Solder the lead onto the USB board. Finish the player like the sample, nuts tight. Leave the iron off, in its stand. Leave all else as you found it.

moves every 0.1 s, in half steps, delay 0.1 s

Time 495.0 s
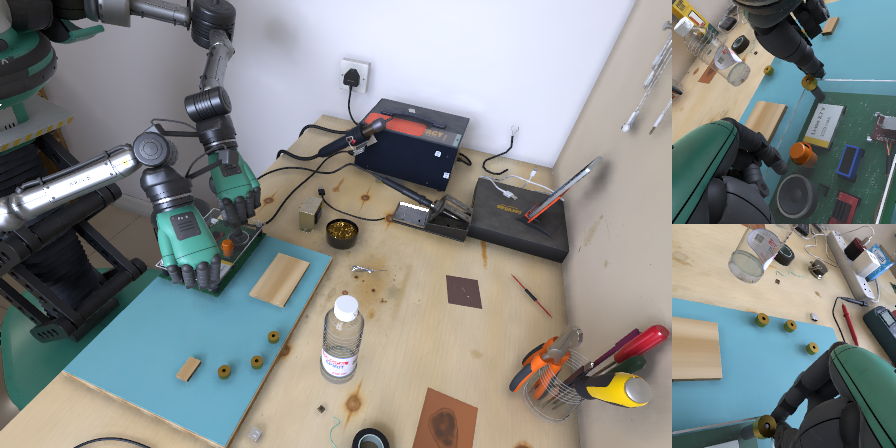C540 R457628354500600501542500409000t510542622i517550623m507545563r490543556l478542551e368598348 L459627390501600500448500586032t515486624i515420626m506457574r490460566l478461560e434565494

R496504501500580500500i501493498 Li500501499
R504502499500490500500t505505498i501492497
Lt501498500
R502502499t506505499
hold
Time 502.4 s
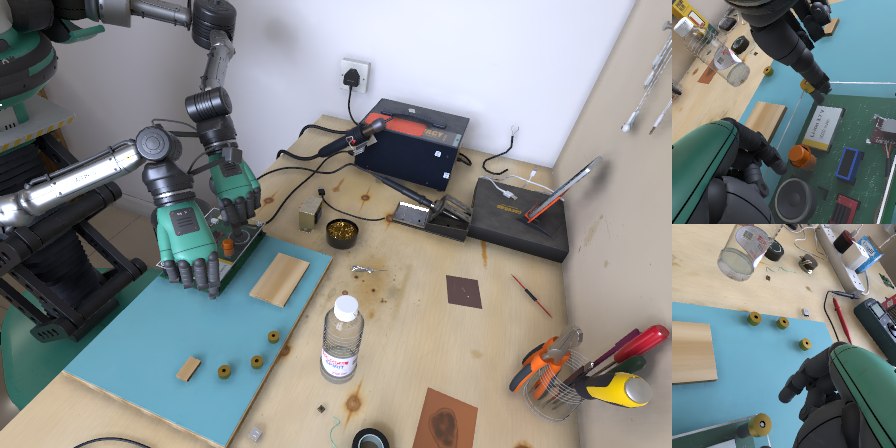C540 R457627355500600500549500413026t515518625i515575626m506544574r490540566l479539559e366599349 L459627389500600500448500586032t515485624i515420625m506457574r490460566l478461560e434565494

R502500499500504500500t500490500i500511500
R502500501500508500500
R502500501500510500500t500494500
R500500500500510500500
R500500500500508500500
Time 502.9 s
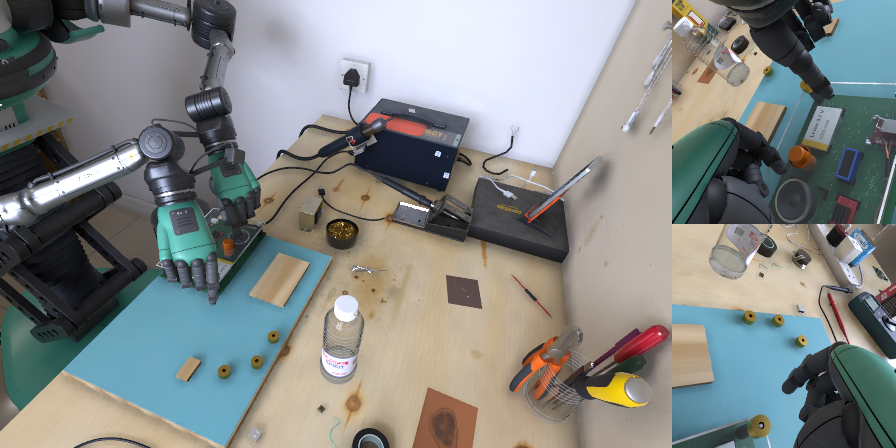C540 R457627355500600500543500410041t515509625i515585626m506544574r490540566l479539559e367599350 L459627389500600500448500586032t515485625i515420625m506457574r490460566l478461560e434565494

R502500499500508500500 Lt498507500
R502500499500508500500
R502500499500510500500
hold
R502502501500504500500
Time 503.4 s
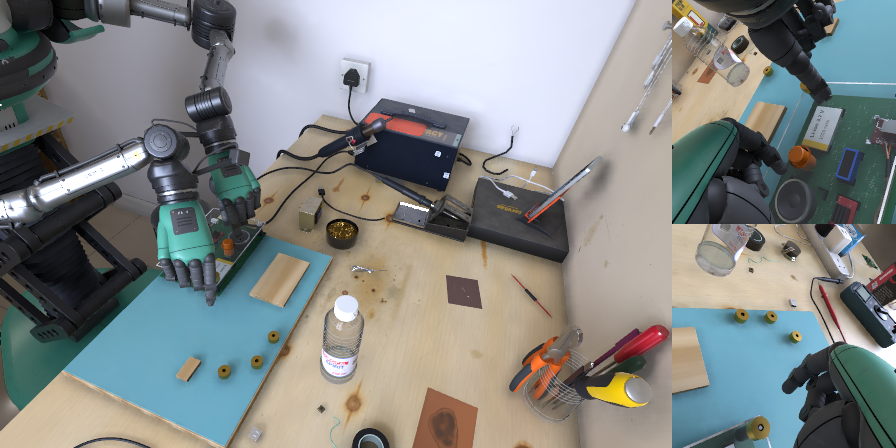C540 R457627354500600500537500407041t515508625i515585626m506544574r490540566l479539559e368599352 L459627389500600500448500586032t515486624i515420625m506457574r490460566l478461560e434565494

hold
R501500502
hold
R502502499
R502502499
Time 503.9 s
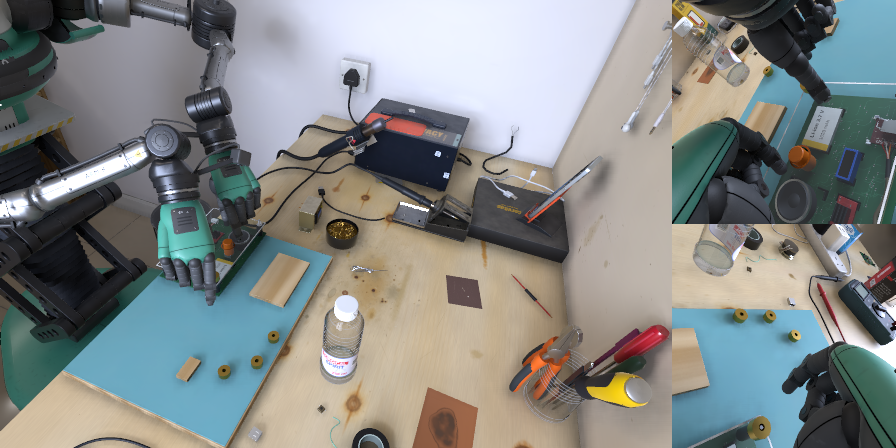C540 R457627355500600500536500407041t515508625i515585626m506544574r490540566l479539559e368599352 L459627389500600500448500586032t515486624i515420625m506457574r490460566l478461560e434565494

hold
Lt499506500
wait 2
R501500502500490500500 Li500501500
R501500504500466500500
R500502506500446500500
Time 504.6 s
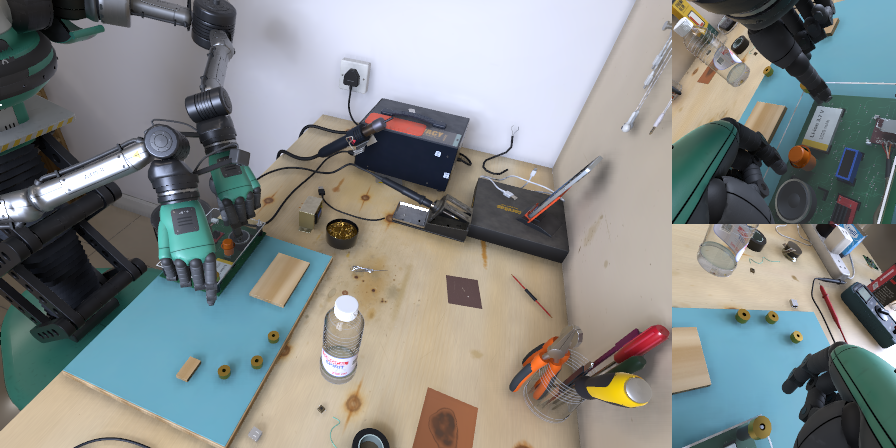C540 R457627355500600500545500411041t515508625i515585626m506544574r490540566l479539559e367600350 L459627389500600500448500586032t516486624i515420625m506457574r490460566l478461560e434565494

R497502505501438502500
R497502505501436502500 Lt498506500
R499500504500436500500
R499500502500438500500
R499500502502438499500
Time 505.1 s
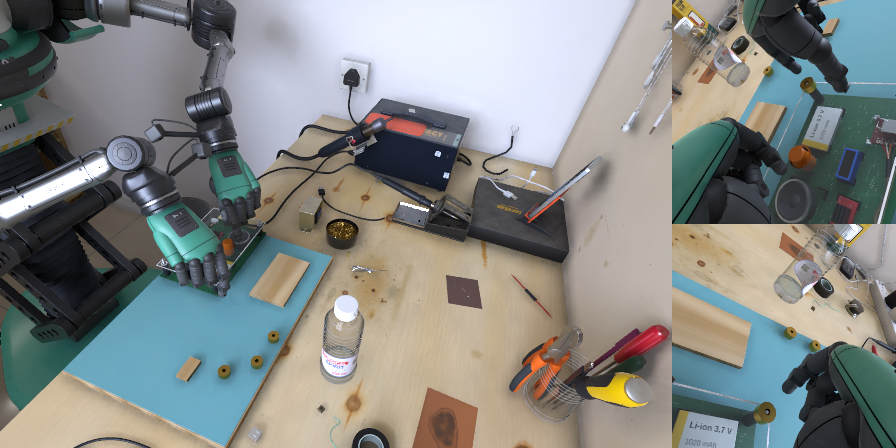C540 R456627356500600499585500448041t515508625i515586626m506544574r490540566l479539559e358601340 L459628389500600500448500586032t515486624i515421625m506457574r490460566l478461560e434565494

R499500502502438501500 Lt498505501
R501502502502448499500
R502500499500472500500
hold
R502500501
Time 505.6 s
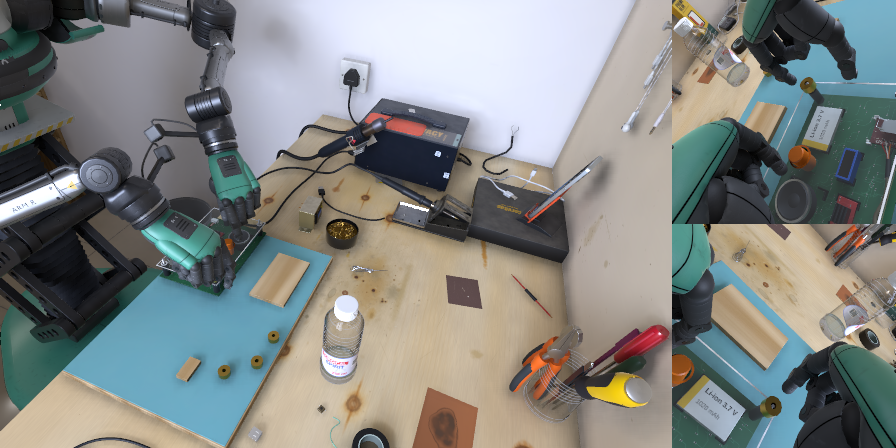C540 R456627357500600500598500480041t515508625i515586626m506544574r490540566l479539559e354600335 L459627389500600500448500586031t515485624i515421625m506457574r490460566l478461560e434565494

hold
hold
R502500501
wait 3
Rt500505500i500496500
Lt499505500
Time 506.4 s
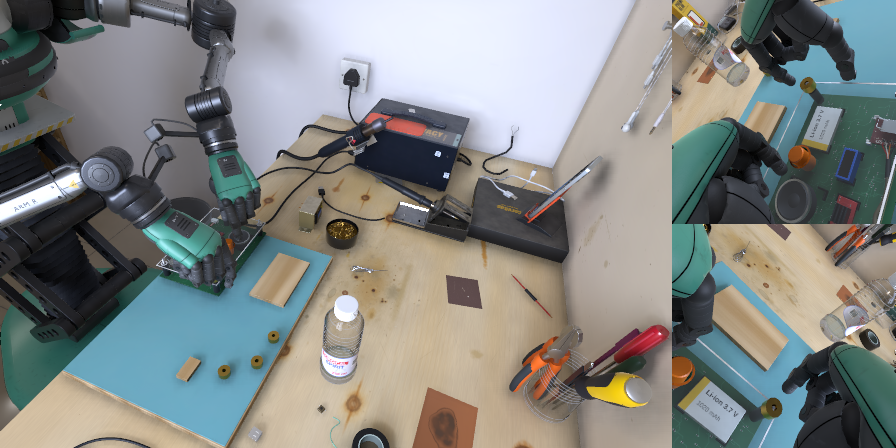C540 R456627357500600500598500479041t515508625i515585626m506544574r490540566l479539559e354600335 L459627389500600500448500586031t515485624i515421625m506457574r490460566l478461560e434565494

Rt500505500i500496500
Rt500504500i500496500
Ri500495500
Rt500503500i500495500
Rt500504500i499495500 Li500499500
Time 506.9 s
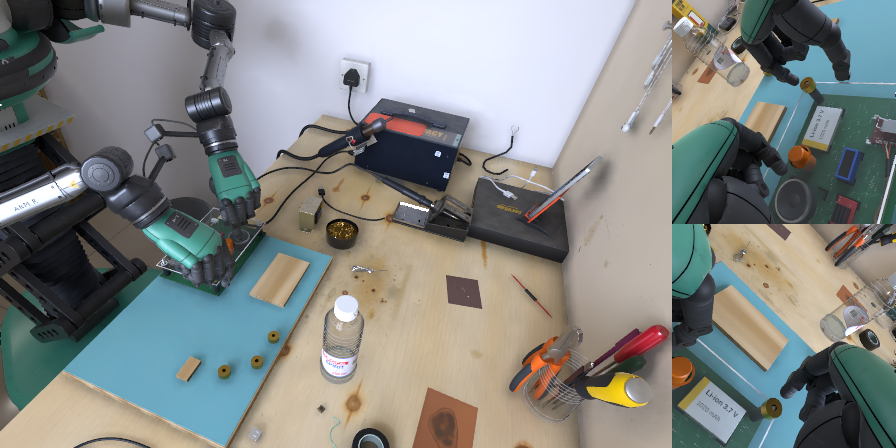C540 R456627357500600500598500479031t515515625i515578626m506544574r490540566l479539559e354600335 L459627389500600500448500586032t515486624i515421625m506457574r490460566l478461560e434565494

Rt500504500i499495500
Rt500504500i500494500
Rt500504500i500494500
Rt500504500i500493500
Rt500505500i500493500
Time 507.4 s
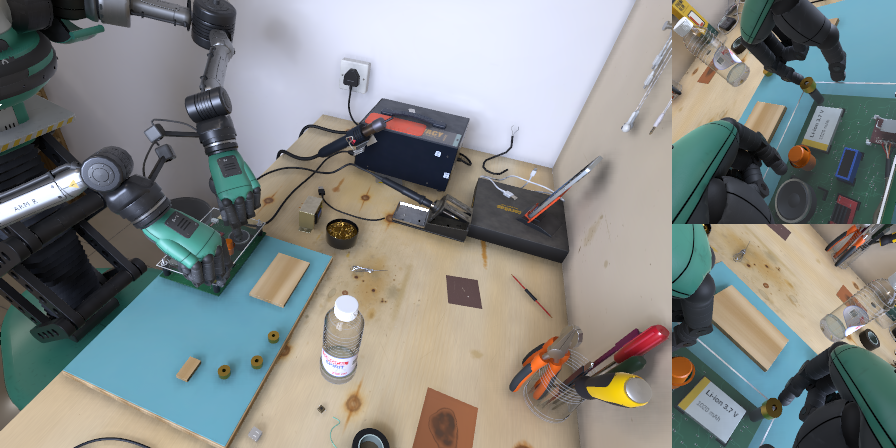C540 R456627357500600500598500479021t515521625i515570626m506543574r490540566l479539559e354600335 L459627389500600500448500586032t515485624i515421625m506457574r490460566l478461560e434565494

Rt500505500i500493500
Rt500505500i500498500
Rt500505500i500499499
Rt500505500
Rt500505499
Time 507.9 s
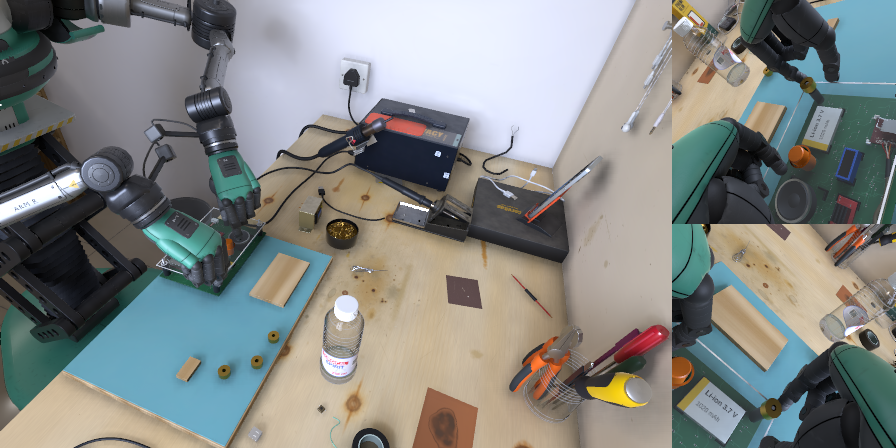C540 R456627357500600500598500479012t515528625i515567626m506544574r490540566l479539559e354600335 L459627389500600500448500586032t515486624i515421625m506457574r490460566l478461560e434565494

Rt500505500
Rt500505500 Li500499501
hold
Rt500505500
Rt500505500 Li500499500
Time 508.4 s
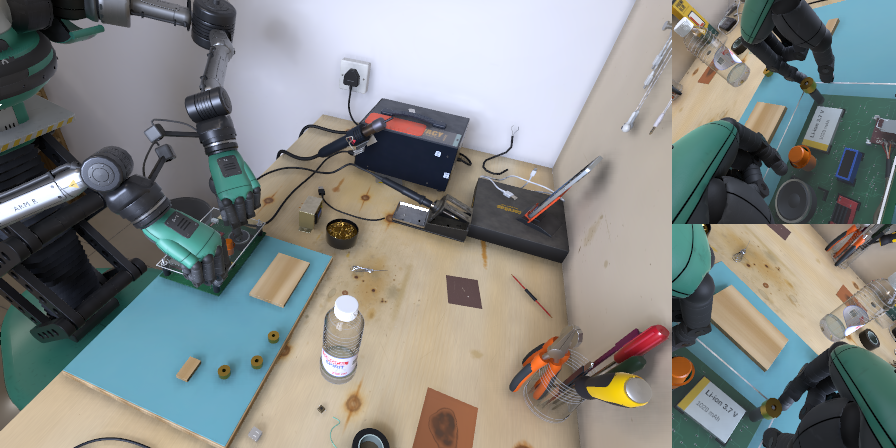C540 R456627357500600500598500479006t515534625i515567626m506544574r490540566l479539559e354600335 L459627389500600499448501586032t515486624i515421626m506457574r490460566l478461560e434565494

Rt500505500
Rt500505500
Rt500505500
Rt500504498i501495499
R502502499t500507497i501490498m500500497r500500497l500500498
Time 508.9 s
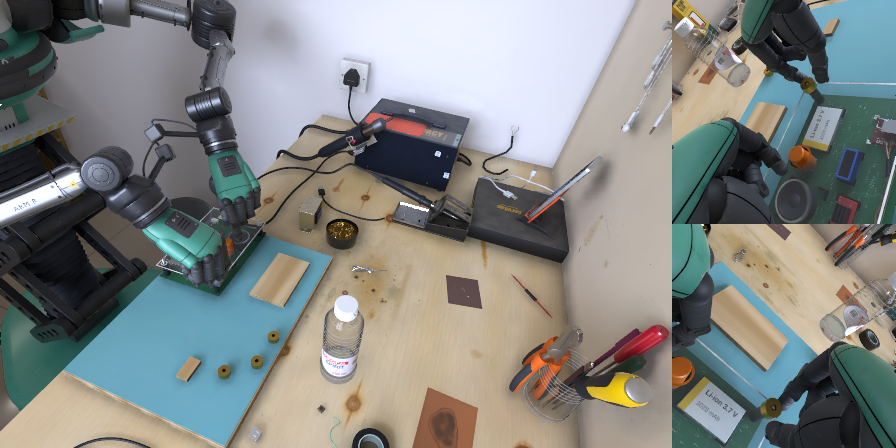C540 R456627357500600500598500479000t515540625i515567626m506544574r490540566l479539559e354600335 L459627389500600500448501586032t515486624i515421626m506457574r490460566l478461560e434565494

Rt501510495i502486496l501500497 Lt499504501
Rt501507497i502489497m500500497r500500497
R501502502t501507497i502489497m500500497r500500497l501501498
R501504502m500500497l501500498 Li500499499
R501504502m500500497r500500497l500500498 Lt498504500
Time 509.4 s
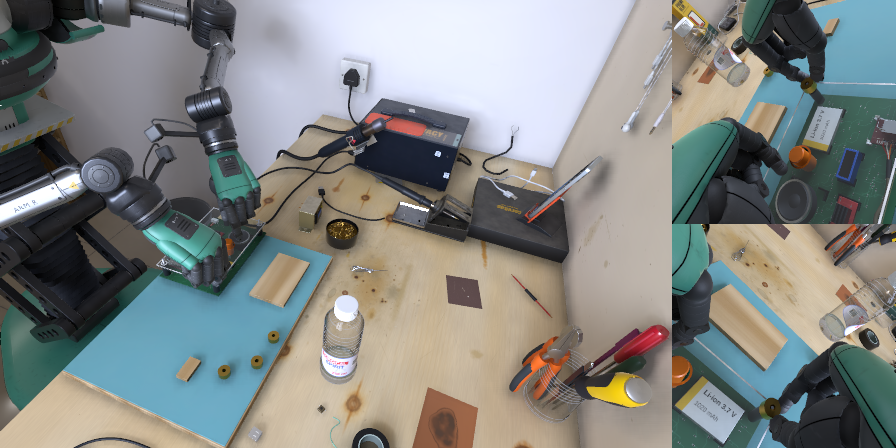C540 R456627357500600500598500479000t515545622i516563625m506544569r490540561l479540555e354600335 L459627389500600500448500586032t515486625i515420625m506457574r490460566l478461560e434565494

R501506502m500500497l500500498
Rm500500497r500501497l500500498
R500506500m500500497r500501497l500501498 Li500501500
Rt502507498m500500497l500501498 Li500501501
Rr500501498
Ri501489497m500501498l500501499
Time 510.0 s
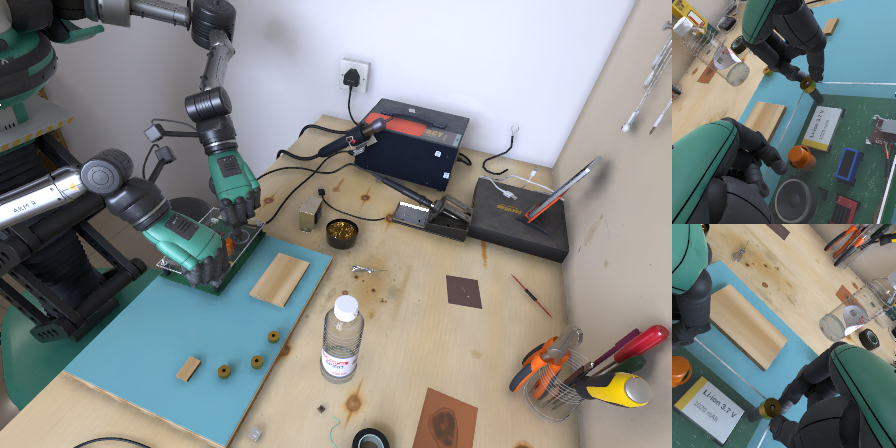C540 R456627356500600500598500479000t515546622i516562625m506544564r490541557l478541552e354600335 L459627389500600500448500586032t515485624i515421625m506457574r490460566l478461560e434565494

hold
Rt502507497r500502499l500501499
hold
hold
R502506499 Lt499504500
Li500500499
hold
hold
Lt499504501
Li500500501
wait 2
R500506500500504500500
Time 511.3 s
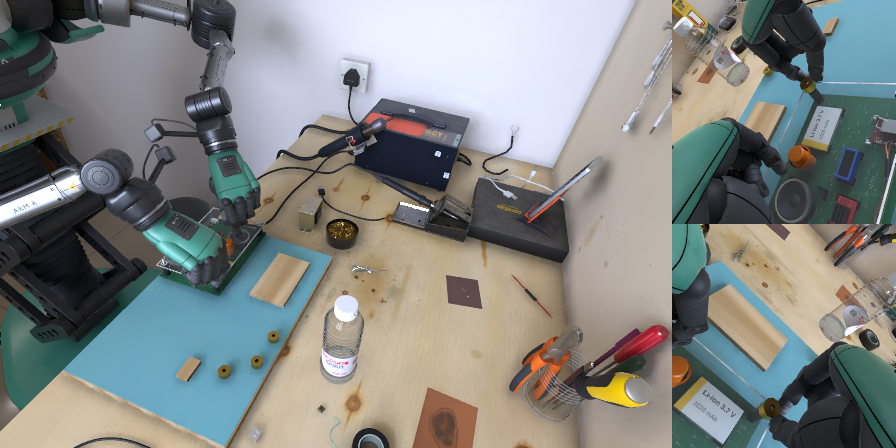C540 R457627356500600500598500480000t515545622i515562625m506545562r490543556l478542551e354600335 L459627389500600500448500586031t515485625i515421626m506457574r490460566l478461560e434565494

R500506500500512500500
R500506500501520502500
R501506502501524502500
R501506502501524502500
R500506500500524500500 Li500499499
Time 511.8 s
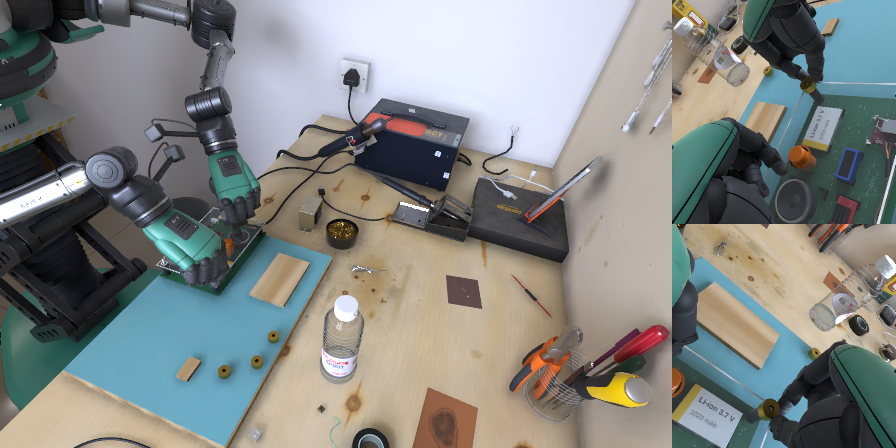C540 R456627356501600500594500465000t514546622i515562625m506545562r490543556l478542551e355601337 L459627389500600500448500586031t515485625i515421626m506457574r490460566l478461560e434565494

R500506500500524500500
R500506500501524502500
R501506502501524502500
R502504501499524502500 Lt500505500i500500501
R500506500498524501500
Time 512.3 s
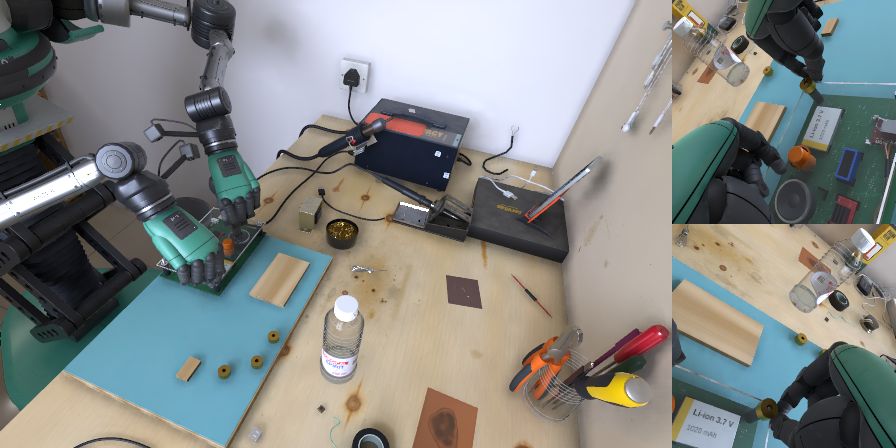C540 R456627356500600500584500446000t515547622i516558624m506545562r490543556l478542551e357602341 L459627389500600500448500586032t515485625i515420625m506457574r490460566l478461560e434565494

R500506500500522500500
R500506500500522500500 Li500501500
R502504499501524502500
R502506501501524502500t501506498
R502506499500524500500t500496503i500500502m500499512r500497510l501497509
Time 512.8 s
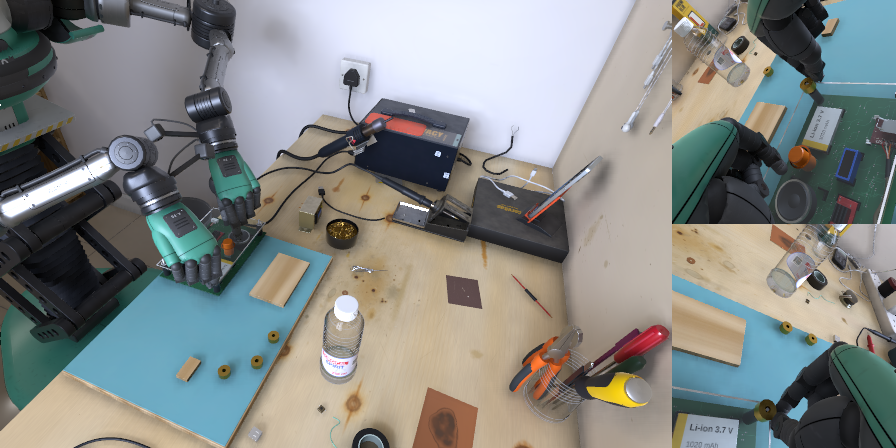C540 R456627356500600501572500431000t514547622i516558624m506545562r490543556l478542551e360602345 L459627389500600500448500586032t515486624i515420626m506457574r490460566l478461560e434565494

R502502499500492500500
Ri500497500
Ri501493499
Rr500500501 Lt499504500
Ri501494500
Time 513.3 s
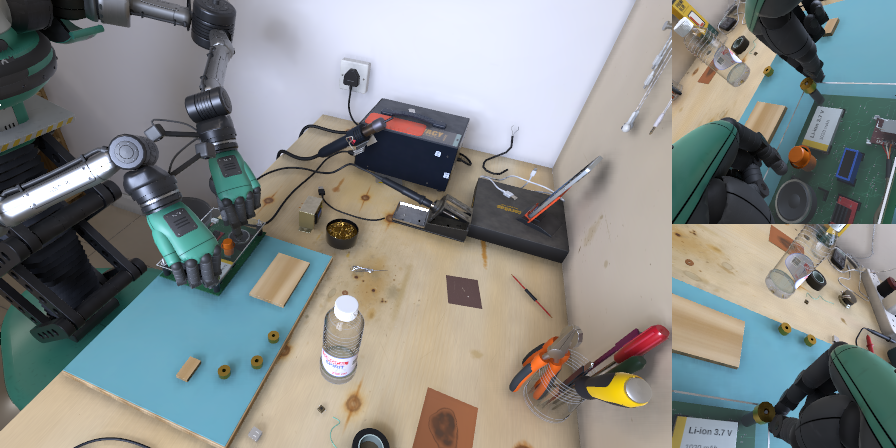C540 R456627356501600501575500433000t514545624i516557626m506544574r490540566l479539560e360602344 L459627389500600500448500586032t516486624i515421625m506457574r490460566l478461560e434565494

R502500499t501487500i500502499
Rt501480500i499508499
R502502499t501473498i499515499
Rt500480499i499518500 Lt499503501
Rt500485500i500518500
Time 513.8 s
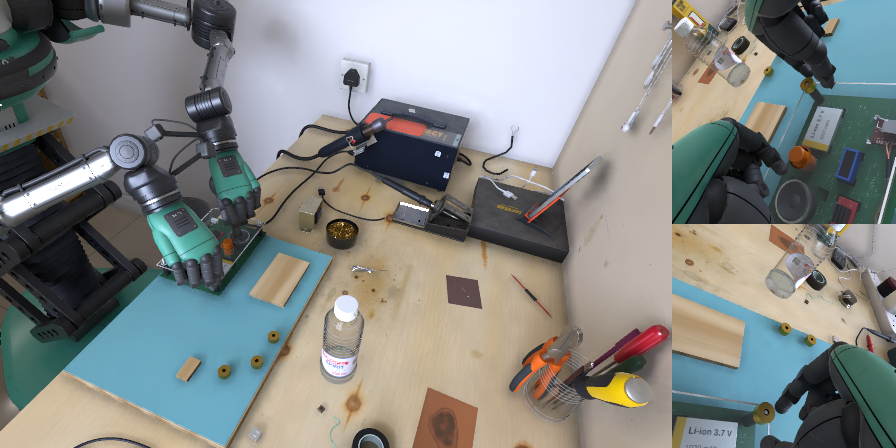C540 R456627356500600501575500433022t515519623i515569626m506544574r490540566l479539560e360602344 L459627389500600500448500586032t515486624i515421625m506457574r490460566l478461560e434565494

Rt500489501i500516500
hold
hold
hold
hold
hold
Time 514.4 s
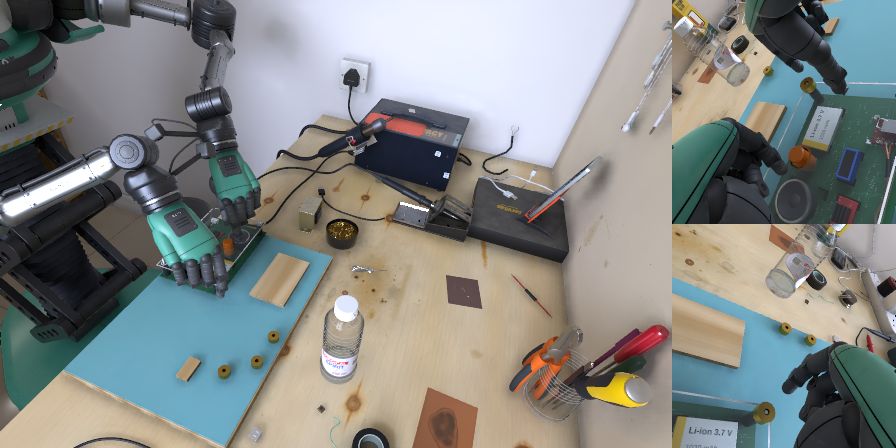C540 R456627356500600501575500433041t515508624i515585626m506544574r490540566l479539560e360602344 L459627389500600500448500586032t516486624i515421625m506457574r490460566l478461560e434565494

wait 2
R502500501500486500500
R502502501500462500500
R500502500500442500500 Lt498503500
R500502500500434500500
R502500499500432500500t499500500
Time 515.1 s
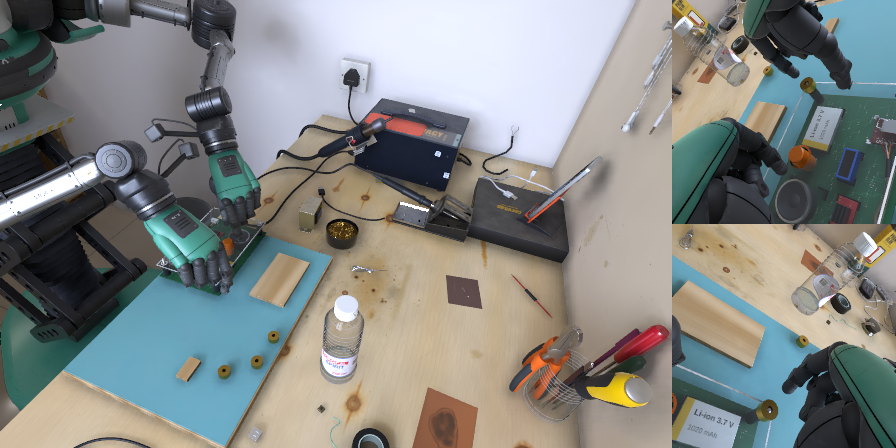C540 R456627357500600500593500462041t516508624i515585626m506544574r490540566l479539560e356602339 L459627389500600500448500586032t515486624i515421625m506457574r490460566l478461560e434565494

R502500501501434502500
R502500501502436501500
R502500499502438499500
R501500498502438499500
R502500499500446500500
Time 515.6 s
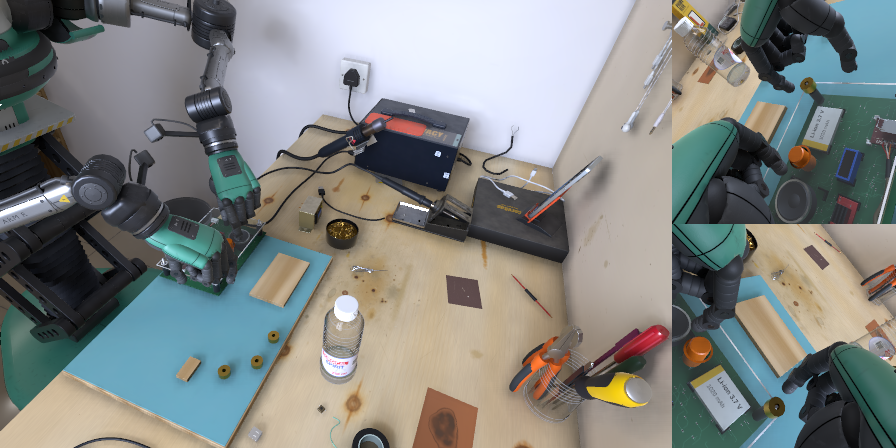C540 R456627357500600500598500517042t515508624i515585626m506544574r490540566l479539560e353598332 L459627389500600500448500586032t515486624i515421625m506457574r490460566l478461560e434565494

R502500499500468500500
Li500500499
hold
hold
Li500499500
Li500500501
Li500500501
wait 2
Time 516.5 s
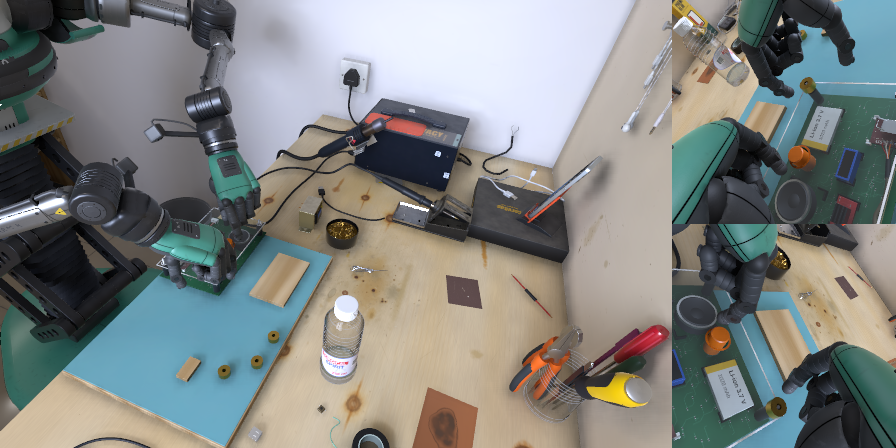C540 R456627357500600500595500531042t515508624i515585626m506544574r490540566l479539560e354596331 L459627389500600500448500586032t515486624i515421625m506457574r490460566l478461560e434565494

Rt500504500i499496500
Rt500505500
Ri500495500
Rt500504500i500495500
Rt500504500i500495500 Lt499502501
Ri500495500
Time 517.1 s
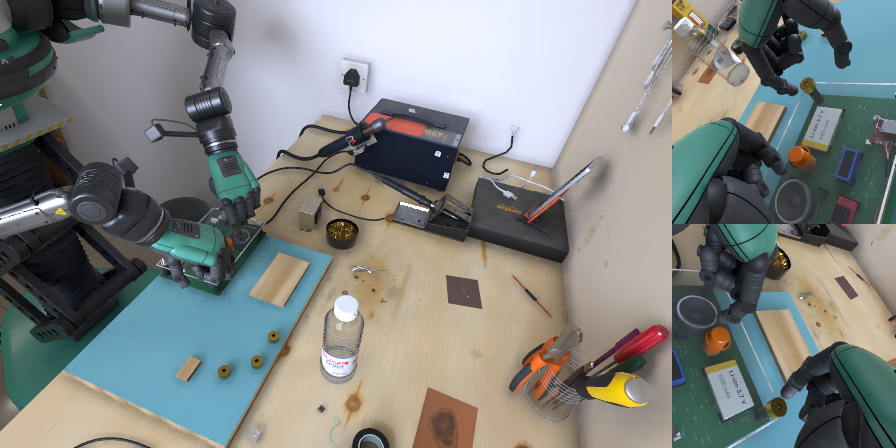C540 R456627357500600500595500531032t515514624i515578626m506544574r490540566l479539560e354596331 L459627389500600500448500586032t515486624i515421625m506457574r490460566l478461560e434565494

Rt500504500i500494500
Rt500504500i500494500
Rt500504500i500494500
Rt500504500i500499500 Lt499503500
Rt500504500
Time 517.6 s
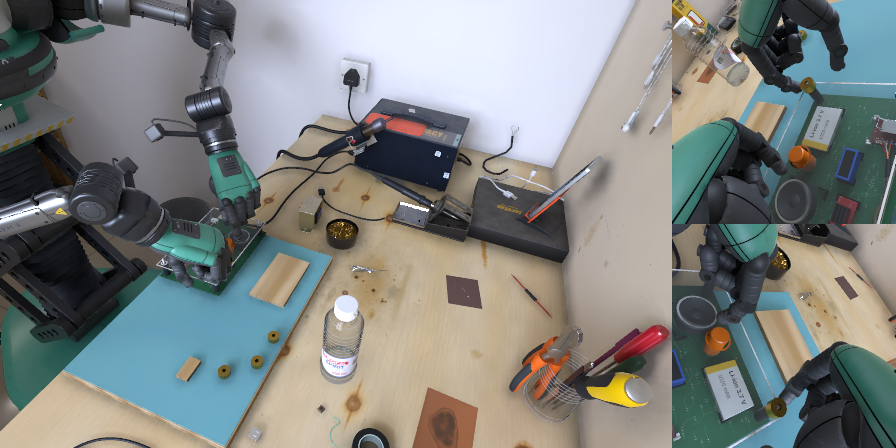C540 R456627357500600500595500531023t515520624i515572626m506544574r490540566l479539560e354596331 L459627389500600500448500586031t515485625i515421626m506457574r490460566l478461560e434565494

Rt500504500
Rt500504500
Rt500504500
Rt500504500
Rt500504500
Rt500504500
Rt500504500
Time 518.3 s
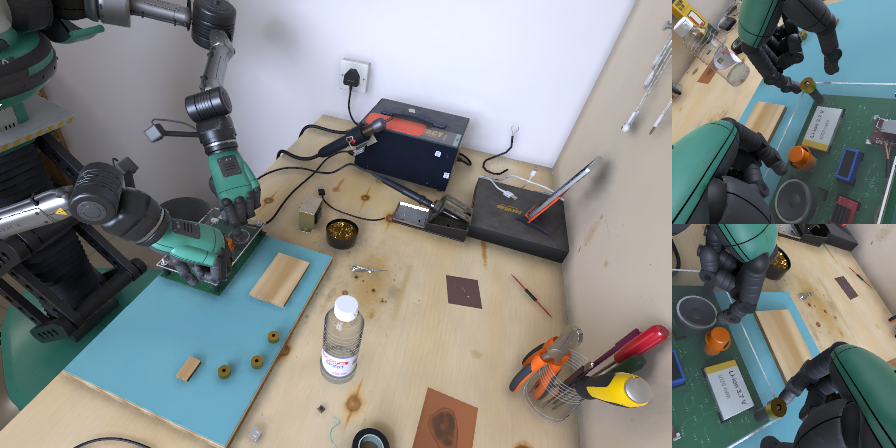C540 R456627357500600500595500531016t515528624i515573626m506544574r490540566l479539560e354596331 L459627389500600500448500586032t515486624i515421625m506457574r490460566l478461560e434565494

Rt500504500 Li500499500
Rt500503500
Rt500503500
Rt500504500
hold
Rt500504500
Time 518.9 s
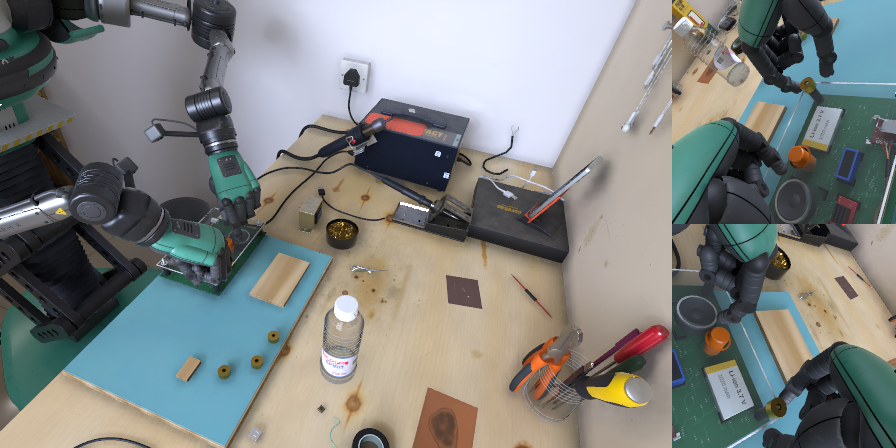C540 R456627357500600500595500531009t515534624i515573626m506544574r490540566l479539560e354596331 L459627389500600500448500586032t515486624i515421625m506457574r490460566l478461560e434565494

Rt500504500
hold
Rt499504500
hold
Rt500504500
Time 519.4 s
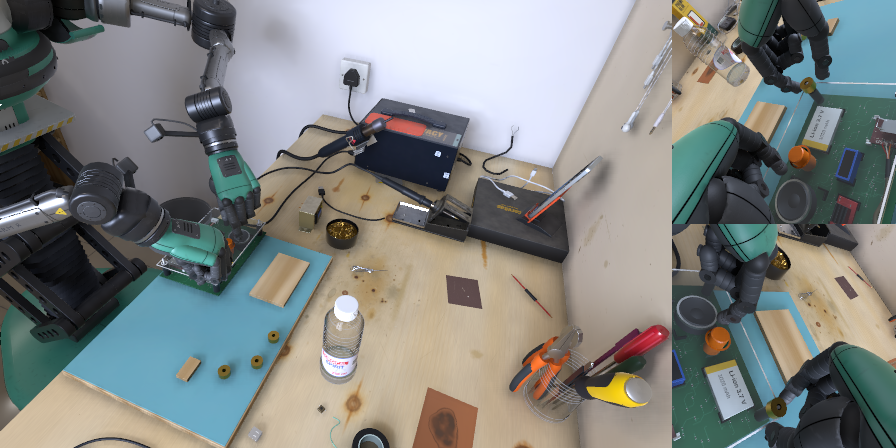C540 R456627357500600500595500531004t515539624i515573626m506544574r490540566l479539560e354596331 L459627389500600500448500586032t515486624i515421625m506457574r490460566l478461560e434565494

Rt501503499i501494499
Rt502511495i502485496m500500498r500500498l500500498
Rt502519491i503476493m500500497r500500497
Rt503522489i504472491m500500497r500500497l501500497 Lt500503500
R501502502m500500497r500500497
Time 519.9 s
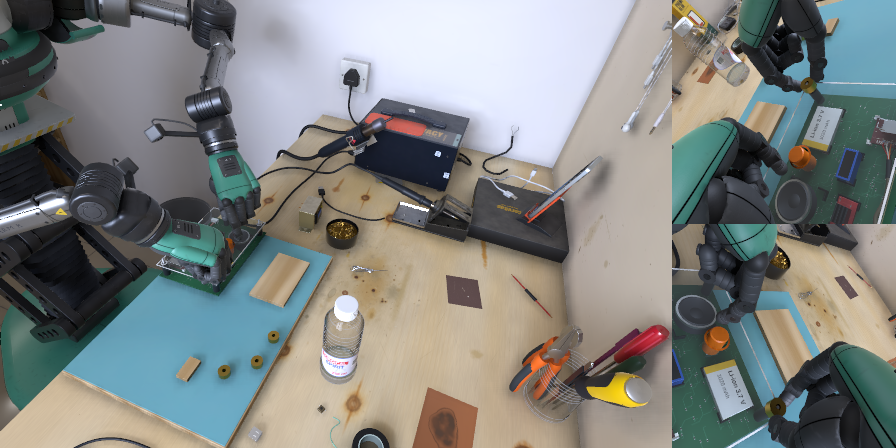C540 R456627357500600500595500531000t516545623i515569625m506544572r490540564l479539558e354596331 L459627389500600500448500586032t515486624i515421625m506457574r490460566l478461560e434565494

R501504502m500500497r500500497l501501497 L499516504
Rm500500497r500500497
R501506502m500500497r500500497l500500498
Rm500500497r500500497l500500498 L499518504
hold
Rt502521489m500500497r500501498l500501498 Lt500502500
R501506502
hold
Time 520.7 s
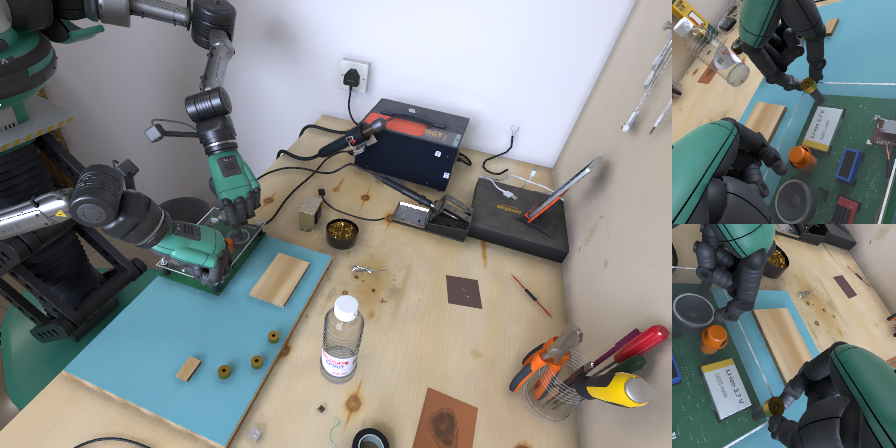C540 R457627356500600500595500531000t516546622i516567625m506544565r491541558l479540552e354597331 L459628389500600500448500586032t515486624i515421625m506457574r490460566l478461560e434565494

Rm500501498r499501499l500501499 Lt500501500
Li500498500
R499502504t505513494r499501499 Lt500499501
R501504502t503486506i498507502m500499502r500501502l500499501
Rt503489505i498505501m500498512r500499510l501497508
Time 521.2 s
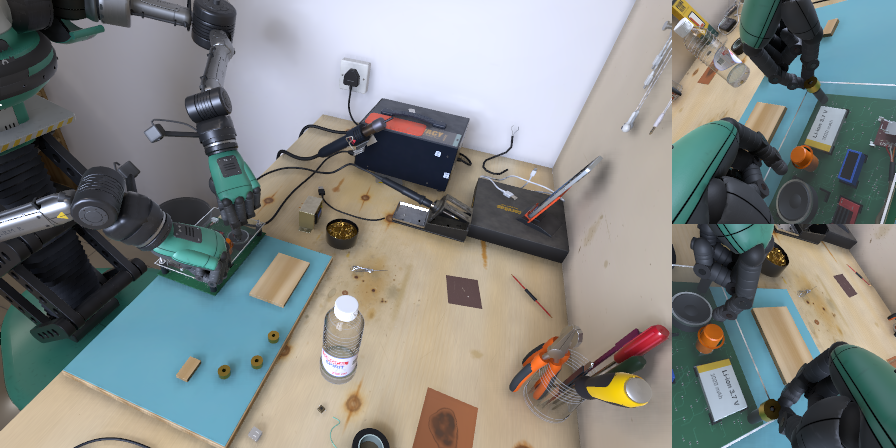C540 R457628356500600500595500531000t512552620i517562624m506545563r490542557l478541551e354596331 L459627389500600500448500586033t516486624i515420625m506457574r490460566l478461560e434565494

R501506502t504499500i500494498m500499509r500499508l501498507 Lt499499501
Rt505516492i503480493m500500503r500500502l501500502
Rt505523489i504476491m500500497r500500497l501500497 Lt500496500i500505500
Rr500500497l501500497 Lt500499500i500501500
R501504504t505517491m500500497r500500497l500500498 Lt500499500
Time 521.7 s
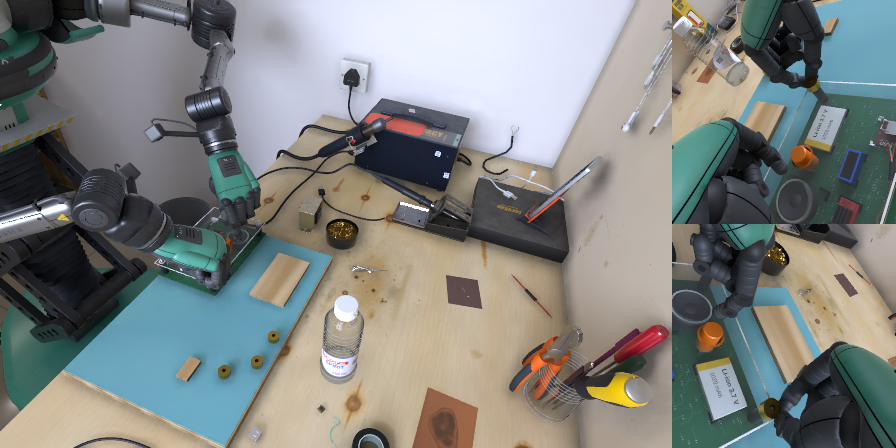C540 R457628356500600500595500531000t513551621i516559623m507543569r490541561l479539555e354596331 L459627389500600500448500586032t515486625i515421625m506457574r490460566l478461560e434565494

Rt502490504i499507502m500500499r500500499 L499516504
Rt502494503i499503501m500500506r500499505l500500505
R499504502t503498501i500498500m500500504r500500504l500500504
Rt503501500r500500502l500500502
R500504500501502502500m500501498r500501498l500500499 Lt499499500
R500504500501510502500t503501500
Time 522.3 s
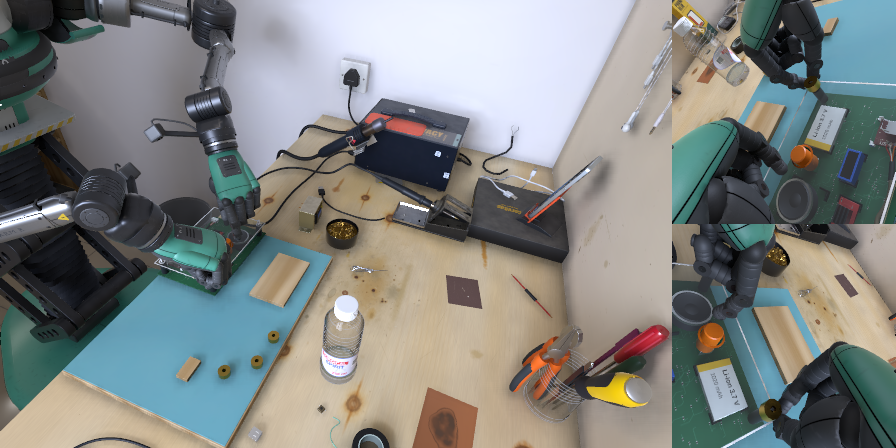C540 R457628356500600500595500531000t512548622i516561624m507543572r490540564l479539558e354597331 L459627389500600500448500586032t515486625i515421625m506457574r490460566l478461560e434565494

R500504500500518500500
R500506500500522500500 Li499500500
R500506500500524500500
R500506500500524500500
R498504501500524500500 L501518504
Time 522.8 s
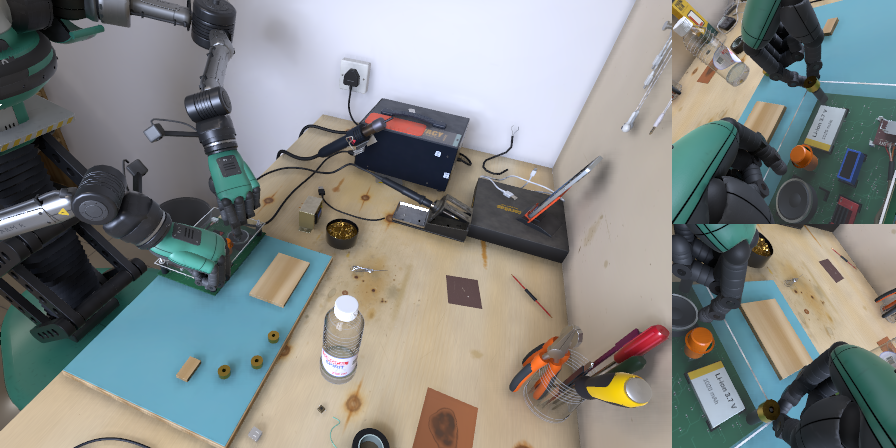C540 R457629356500600501599500515000t513548622i516560624m507544570r490541562l479539557e353598332 L459627389500600500448500586032t515486624i514421625m506457574r490460566l478461560e434565494

R499506498501524502500
R499506498501524502500 Li501500500
R500506500500524500500
R500504500500522500500
R500506500501522502500
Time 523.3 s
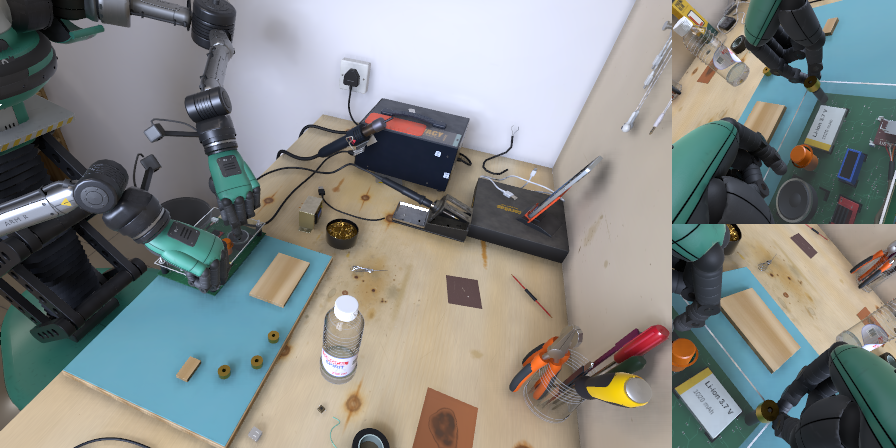C540 R457629355501600501600499494000t514548622i516560624m507544570r490541562l479539557e353600334 L459627389500600500448500586032t515486624i515421625m506457574r490460566l478461560e434565494

R500506500499524502500t502501500i500496499l500501499
R500506500498524501500t502502500
R498504501500524500500t502503499i501495498m500500499r500500499
R500504500500524500500t502504499i501493498l501500499
R500504500500524500500t502505498i501492498m500500499r500500499
